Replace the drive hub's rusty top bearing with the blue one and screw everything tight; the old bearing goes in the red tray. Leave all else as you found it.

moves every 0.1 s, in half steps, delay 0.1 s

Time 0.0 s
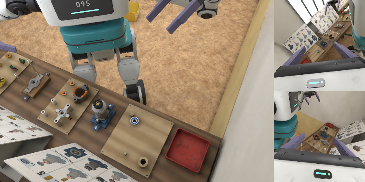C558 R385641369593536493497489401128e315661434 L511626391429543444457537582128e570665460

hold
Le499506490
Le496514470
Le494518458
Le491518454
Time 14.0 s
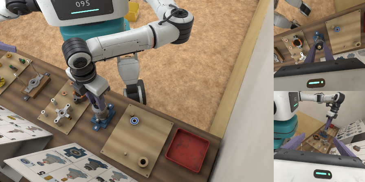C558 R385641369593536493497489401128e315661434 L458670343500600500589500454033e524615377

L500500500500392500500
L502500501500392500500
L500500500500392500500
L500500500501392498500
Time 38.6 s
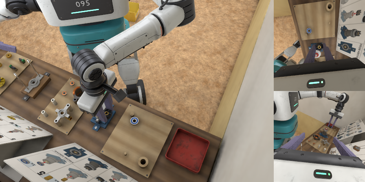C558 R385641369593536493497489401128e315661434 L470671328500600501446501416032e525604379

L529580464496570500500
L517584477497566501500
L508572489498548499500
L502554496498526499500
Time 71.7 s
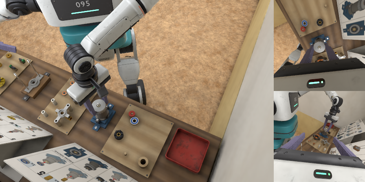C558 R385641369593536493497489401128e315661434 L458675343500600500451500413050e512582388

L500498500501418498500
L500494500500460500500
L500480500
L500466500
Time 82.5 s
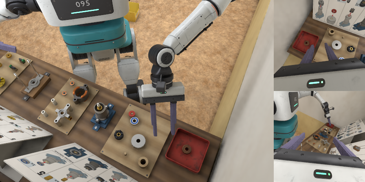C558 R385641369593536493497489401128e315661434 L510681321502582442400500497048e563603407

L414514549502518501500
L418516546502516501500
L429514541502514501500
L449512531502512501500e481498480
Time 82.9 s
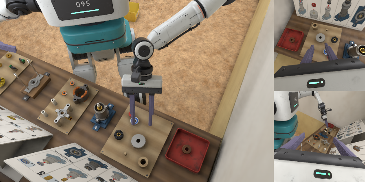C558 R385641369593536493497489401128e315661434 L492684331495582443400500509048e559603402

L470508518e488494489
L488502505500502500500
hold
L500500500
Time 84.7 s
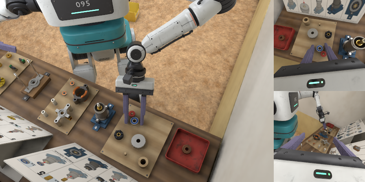C558 R385641369593536493497489401128e315661434 L489691334493582444401500513031e557607398

hold
L500492500
L500478500
L497458501500502500500e502474513
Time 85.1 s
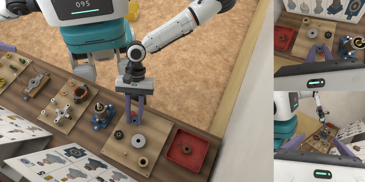C558 R385641369593536493497489401128e315661434 L489689334493582444401500513031e558606399

L492436502500508500500e502460522
L477422505500512500500e497456519
L456422510502514501500e486458508
L436434513503516499500e473460494
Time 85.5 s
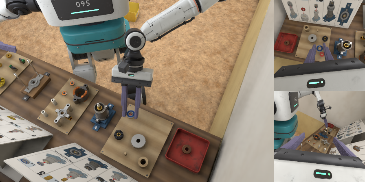C558 R385641369593536493497489401128e315661434 L483673335488582445402500521031e557597402

L423446515500518500500e463466484
L418456517500518500500e457470479
L415468517500518500500e453476474
L425484516499514502500e458486477
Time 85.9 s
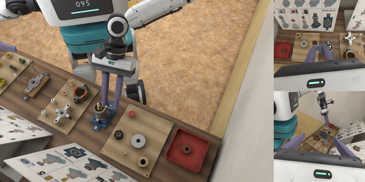C558 R385641369593536493497489401128e315661434 L465664339481583447406500534031e547590398

L446498511499510502500
L469504506499506502500
L487502502
hold
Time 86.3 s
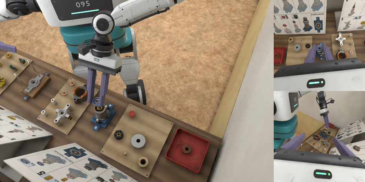C558 R385641369593536493497489401128e315661434 L457664340478582448408500538031e542589395

L502500501500502500500
hold
hold
L500512500
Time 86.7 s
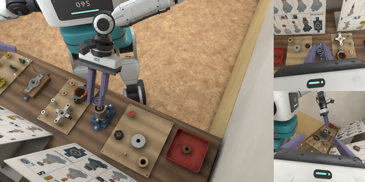C558 R385641369593536493497489401128e315661434 L458663340478582448408500539031e543589395

L498522499
L498526499
L500526500
L500526500
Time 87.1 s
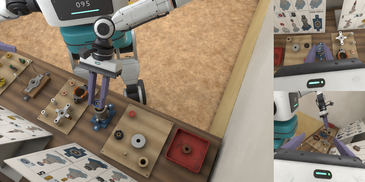C558 R385641369593536493497489401128e315661434 L457669340478582448408500539031e542592393

L500524500
L500520500
L500516500
hold
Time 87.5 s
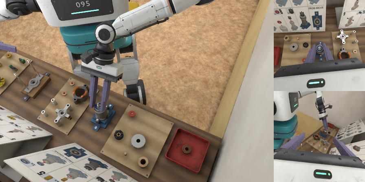C558 R385641369593536493497489401128e315661434 L457673340478582448408500539031e542594391

hold
hold
L500504500500500500532
Le496494500
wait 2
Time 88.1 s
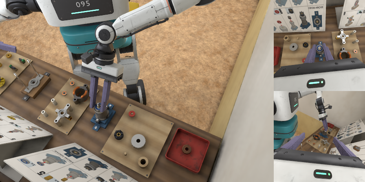C558 R385641369593536493497489401128e315661434 L457673340478582447408500539031e541593392

hold
hold
hold
hold
L500490500
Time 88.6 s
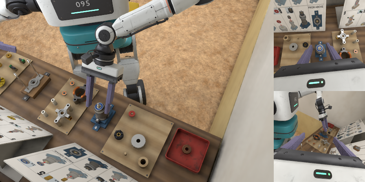C558 R385641369593536493497489401128e315661434 L457674340478582448408500539063e541593391

L500474500
L506458497505492503500
L515446490514480508500
L528458479523466513500
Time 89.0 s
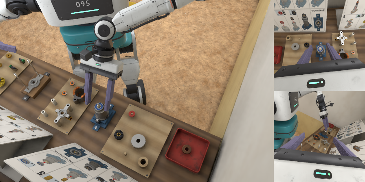C558 R385641369593536493497489401128e315661434 L459665339479584450405495532063e543590394

L545492468532452517500
L556522460536442518500
L559534459535438515500e496518486
L556538460533436511500
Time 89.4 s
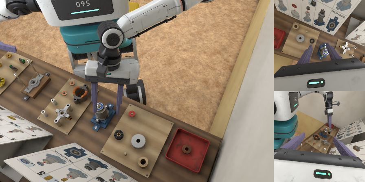C558 R385641369593536493497489401128e315661434 L470668331485593466403480488063e544594393

L555540462532436508500
L554542464531434506500
L554544464529434502500
L552544464525436500500
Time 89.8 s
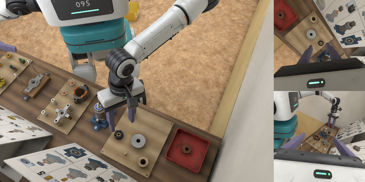C558 R385641369593536493497489401128e315661434 L482677323493598484423485438063e539599387

L551542466524436497500
L543536471521444495500
L530526478515460494500
L518514487507476495500
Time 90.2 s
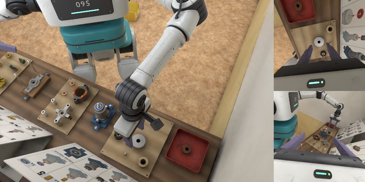C558 R385641369593536493497489401128e315661434 L491685317499600499455499411063e531606381

L507506495
hold
hold
hold
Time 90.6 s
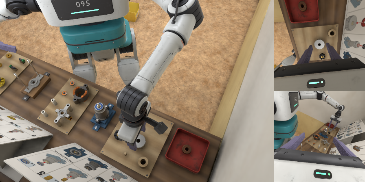C558 R385641369593536493497489401128e315661434 L492685316500600500459500409063e530607380

L501522498
L501542498
L500540500
L500526500
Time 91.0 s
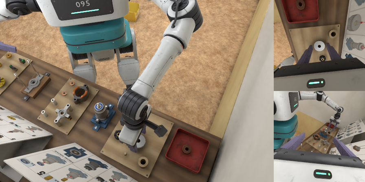C558 R385641369593536493497489401128e315661434 L493692316500600500458500409063e530610380

L500514500
hold
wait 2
L500500500500500500460
L500500500500500500460
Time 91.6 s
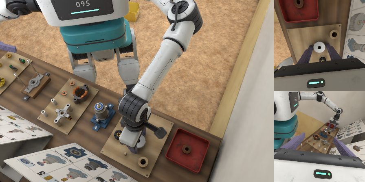C558 R385641369593536493497489401128e315661434 L493694316500600500458500409063e530611379

L500500500500500500460
L500500500500500500460
L500500500500500500490
L500500500500500500490
L500490500502500501490
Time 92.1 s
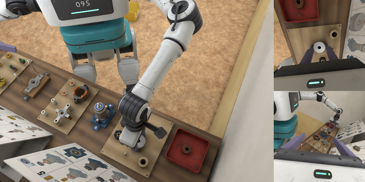C558 R385641369593536493497489401128e315661434 L493694316500600500458500409049e530611379

L500472500502498501500
L489448508500490500500
L475426521500480500500
L458420534500474500500e491442516
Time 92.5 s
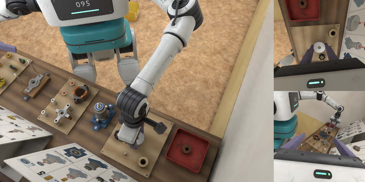C558 R385641369593536493497489401128e315661434 L490683318500600500466500406049e530605381

L443428546500470500500
L429442555501470498500
L422452560503470499500
L420462563502470501500
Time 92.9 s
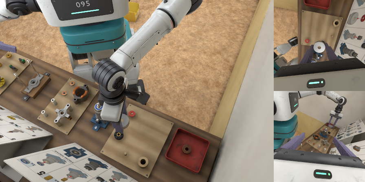C558 R385641369593536493497489401128e315661434 L475669330500600499488500401049e526593384

L419472565502470501500
L429484555502474501500
L448496540502480501500
L469502524502488501500
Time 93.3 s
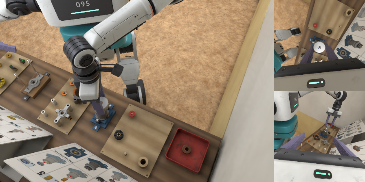C558 R385641369593536493497489401128e315661434 L460666341500600500508500400049e519587386

L488502509
hold
hold
L500500500
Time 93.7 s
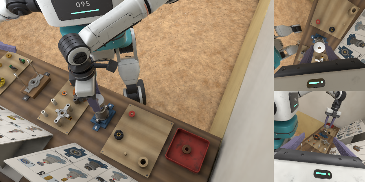C558 R385641369593536493497489401128e315661434 L458666343500600500510500400049e518587386

L500502500
L500510500
L502520501
L500524500
L500524500
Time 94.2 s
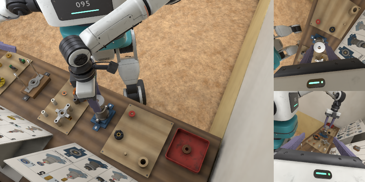C558 R385641369593536493497489401128e315661434 L459669343500600500510500400049e519588385

L500526500
L500526500
L500520500
L500514500497508501500
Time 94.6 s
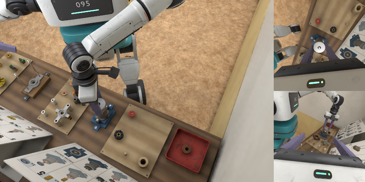C558 R385641369593536493497489401128e315661434 L459675343500600501510500400049e519590384

L500508500499546502500
L500502500500586500500
L501502498500606500500
L501502498500610500500
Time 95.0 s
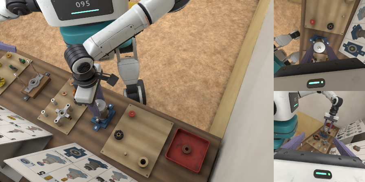C558 R385641369593536493497489401128e315661434 L458676343500600500466500406049e521594382

L501502498500610500500
L501500498500608500500
L501500498500608500500
L501500498500610500500e506516494
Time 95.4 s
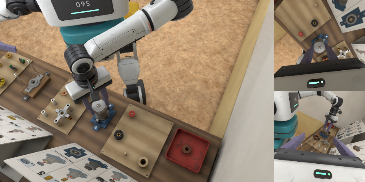C558 R385641369593536493497489401128e315661434 L458676343500600500407500462049e523599381

L500500500500610500500
L500500500500608500500
L498500499502608501500
L498500499502608501500
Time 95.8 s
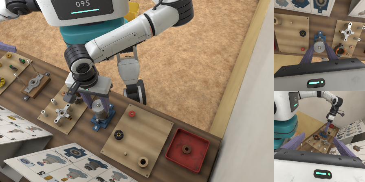C558 R385641369593536493497489401128e315661434 L458676343500600500410500543049e523603379

L498500499499610502500
L498500499499610502500
L500500500502608501500e501510498
L500500500502608501500
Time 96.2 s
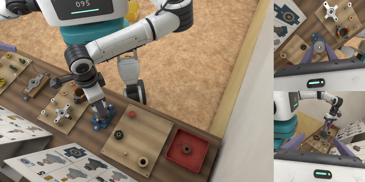C558 R385641369593536493497489401128e315661434 L458676343500600500472500596049e524606378

L500500500502610501500
L499500502502610501500
L499500502500608500500
L499500502502608501500
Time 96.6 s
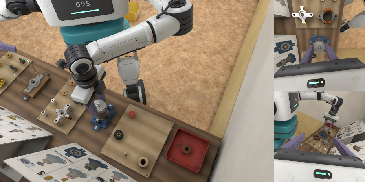C558 R385641369593536493497489401128e315661434 L458676343500600500552500585049e525610378

L499500502502610501500
L500500500500610500500e503508499
L500500500500608500500
L500500500500608500500
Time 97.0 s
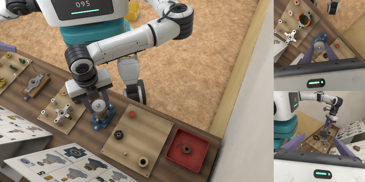C558 R385641369593536493497489401128e315661434 L458676343500600500598500519049e525612377

L502500501500610500500
L502500501500602500500
L502500501500562500500
L502500501500522500500
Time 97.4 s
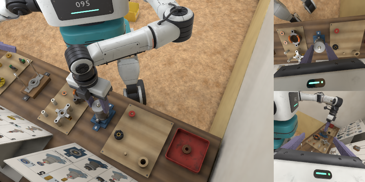C558 R385641369593536493497489401128e315661434 L458676343500600500584500446049e525614377

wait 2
L502500501500500500515
L502500501500500500514
hold
L502500501500498500500
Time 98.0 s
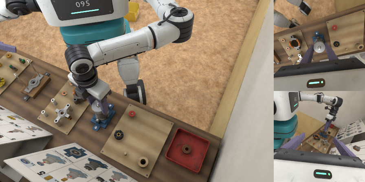C558 R385641369593536493497489401128e315661434 L458676343500600500581500442049e525614377

hold
hold
L498500499500492500500
L500500500500454500500
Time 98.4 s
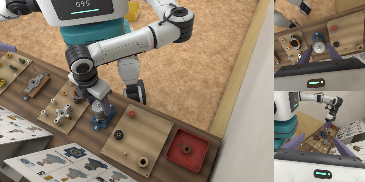C558 R385641369593536493497489401128e315661434 L459676343500600500582500443064e525614377

L500500500500414500500e499486502
L500500500500398500500
L500500500500394500500
L500500500500394500500
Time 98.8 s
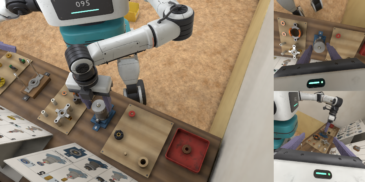C558 R385641369593536493497489401128e315661434 L459676343500600500600500503063e525612377

L500500500500394500500
L500500500500394500500
L500500500500394500500e498484504
L498500499500394500500
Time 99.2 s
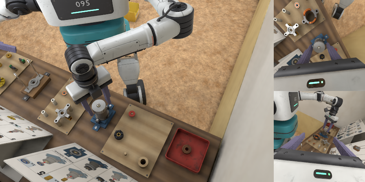C558 R385641369593536493497489401128e315661434 L459676343501600500567500575063e525609378

L498500499500394500500
L500500500500394500500
L500500500500392500500
L500500500500392500500
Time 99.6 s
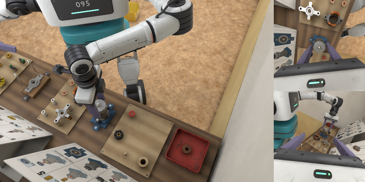C558 R385641369593536493497489401128e315661434 L459676343501600500491500600063e524607378

L500500500500394500500e499478506
L500500500500394500500
L499498502500394500500
L500500500500394500500
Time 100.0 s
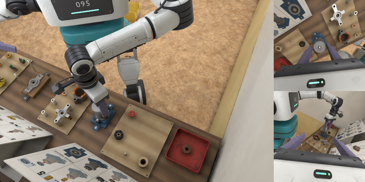C558 R385641369593536493497489401128e315661434 L458676343500600501421500561063e524603379

L500500500500394500500
L498500499500394500500
L500500500501394498500
L500500500500394500500
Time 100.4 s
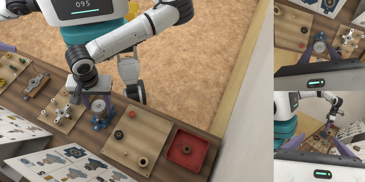C558 R385641369593536493497489401128e315661434 L458676343500600500401500485063e523599380

L500500500498402499500
L500500500500440500500
L500500500500480500500
hold
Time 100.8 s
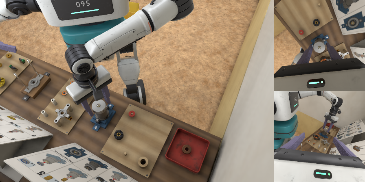C558 R385641369593536493497489401128e315661434 L458676343499600500425499434063e522597381

hold
L500500500500500500460
L500500500500500500460
L500500500500500500460
L500500500500500500460
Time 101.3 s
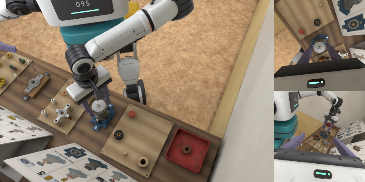C558 R385641369593536493497489401128e315661434 L458676343500600500425499433050e522597381

L500500500500500500490
L500500500500500500490
L500500500500508500490
L500500500500546500500
L500500500500586500500
